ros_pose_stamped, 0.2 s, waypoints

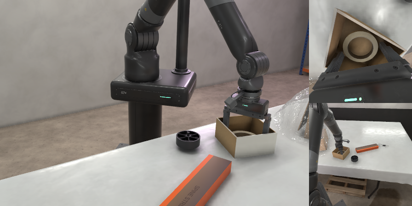R 433 448 34, 0 0 -100, -31 -95 0, 110. Camera 1412 418 523, -89 -24 -38, -26 97 1
pose: {position: {x: 0.4332, y: 0.4482, z: 0.0344}, orientation: {x: -0.987, y: 0.159, z: -0.001, w: 0.001}}
gripper: {position: 0.1100}

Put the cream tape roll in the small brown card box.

pose: {position: {x: 0.4337, y: 0.4491, z: 0.1176}, orientation: {x: -0.988, y: 0.153, z: -0.001, w: 0.001}}
